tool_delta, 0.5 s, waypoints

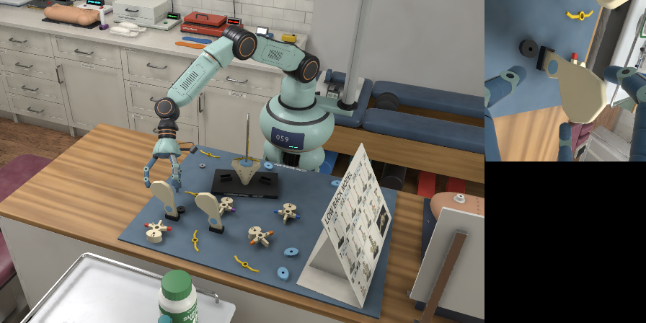R -220 933 1207, 4 71 -70, -48 -60 -64, 101, tips 0 -59 147, 50 29 147, -50 29 147. Base. Camera 1054, 2 57 82, 100 -3 0

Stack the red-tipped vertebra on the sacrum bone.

R500500514500500500498t500503500i498499500m502499500 B500500500
